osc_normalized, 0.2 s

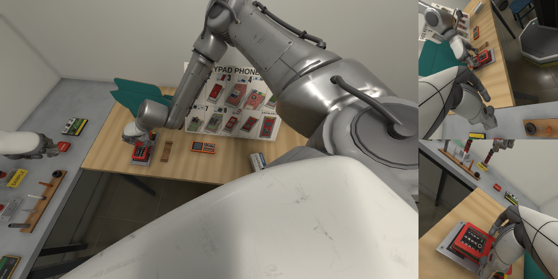R 530 68 843, 1 0 -100, 59 81 0, 29, tips 14 18 124, 17 80 124, 7 47 72, -11 45 64. L 563 339 958, 29 18 -94, 16 96 24, 2, tips 17 -37 122, 19 -64 124, 7 -47 81, -11 -43 71. Base. Head -29 60. Camera 114 -30 1441, 43 -24 -87, -48 -87 0

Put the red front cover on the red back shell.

[0.004, 0.002, -0.004, 0.005, 0.014, 0.000, 0.72, 0.000, 0.000, 0.000, 0.000, 0.000, 0.000, 0.000, 0.000, 0.000, 0.000, 0.000, 0.000, 0.000, 0.000, 0.000, 0.000, 0.000, 0.000, 0.95, 0.000, 0.000, 0.000, 0.000, 0.000, 0.000, 0.000, 0.000, 0.000, 0.000, 0.000, 0.000, 0.000, 0.000, 0.000, 0.000, 0.000]
